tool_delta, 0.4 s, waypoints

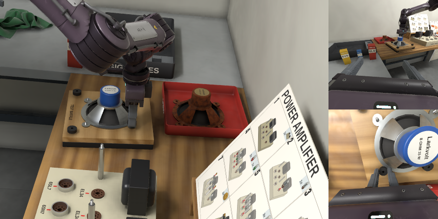R -12 781 1178, 0 100 0, -6 0 100, 23. L -502 678 1589, 93 15 -34, -35 8 -93, 110. Base. Camera 840, 5 53 84, 100 -10 0

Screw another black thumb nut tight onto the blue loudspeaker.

R499500500500500500515 L500500500500500500500 B500500500
